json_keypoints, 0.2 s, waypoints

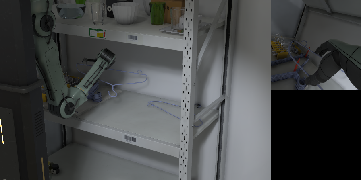R 627 63 189, 28 40 -87, 83 35 43, 91, tips 20 0 149, 30 110 150, 8 112 150, -13 51 67. Base. Camera -1274 -1101 901, 84 41 -35, 44 -90 -1
{"arm": {"points": [593.6, 15.0, 294.0, 580.6, 43.1, 165.3, 673.4, 82.4, 212.8], "thumb": [19.9, 0.3, 149.3], "index": [30.3, 109.7, 149.9], "middle": [7.8, 112.2, 149.7], "ring": [-13.4, 51.4, 67.0]}, "base": [0.0, 0.0, 0.000]}

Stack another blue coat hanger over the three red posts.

{"arm": {"points": [591.9, 65.5, 293.0, 578.1, 77.9, 165.0, 648.9, 134.0, 199.1], "thumb": [18.9, 24.3, 149.3], "index": [29.5, 98.3, 150.4], "middle": [7.7, 101.0, 148.9], "ring": [-13.4, 51.0, 67.2]}}
